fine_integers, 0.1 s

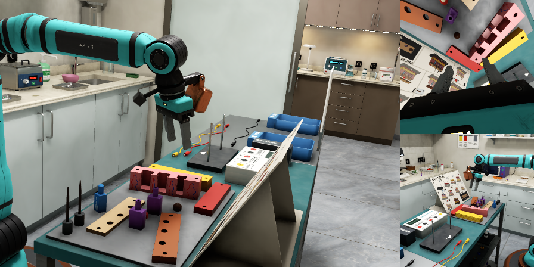R 591 143 191, 12 22 -97, -89 46 0, 64. Camera 1084 -755 480, -42 87 -25, 88 46 10
59063,14289,19085,-15107,24962,1918,6428

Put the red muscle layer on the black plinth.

57744,14532,17257,-17318,23044,2711,6428
